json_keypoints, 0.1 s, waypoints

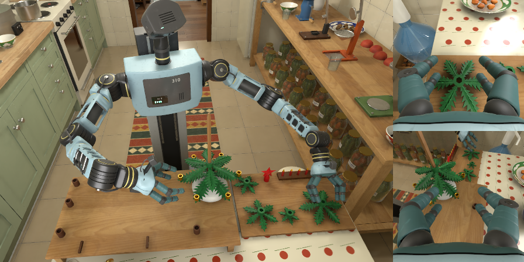R 573 -70 266, -6 82 -56, 100 6 -1, 68, tips 19 -42 131, 19 42 131, -19 42 131, -19 -42 131. L 657 476 88, 80 -16 -57, -20 -98 0, 72, tips 19 44 131, 19 -44 131, -19 -45 131, -19 44 131. Base. Camera 1089 -117 948, -72 18 -67, 26 97 -2
{"right": {"points": [579.6, -168.9, 334.0, 528.6, -72.8, 266.8, 616.7, -67.2, 266.1], "thumb": [18.6, -42.3, 131.1], "index": [18.6, 42.2, 131.2], "middle": [-18.6, 42.0, 130.6], "ring": [-18.6, -42.3, 131.1]}, "left": {"points": [560.6, 495.1, 156.8, 648.3, 431.0, 88.0, 666.2, 521.1, 88.3], "thumb": [18.6, 43.8, 131.3], "index": [18.6, -44.2, 131.2], "middle": [-18.6, -44.6, 131.1], "ring": [-18.6, 44.4, 130.8]}, "base": [0.0, 0.0, 0.000]}

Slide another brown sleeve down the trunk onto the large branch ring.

{"right": {"points": [600.7, -140.7, 296.2, 561.9, -39.6, 228.4, 649.8, -44.6, 227.7], "thumb": [18.6, -41.8, 131.0], "index": [18.6, 42.0, 131.1], "middle": [-18.6, 42.4, 130.6], "ring": [-18.6, -41.7, 130.5]}, "left": {"points": [560.7, 496.4, 157.5, 647.2, 430.8, 88.7, 666.3, 520.9, 88.5], "thumb": [18.6, 44.0, 131.2], "index": [18.6, -44.5, 131.2], "middle": [-18.6, -44.9, 130.3], "ring": [-18.6, 45.0, 130.8]}, "base": [-0.2, -0.1, 0.000]}
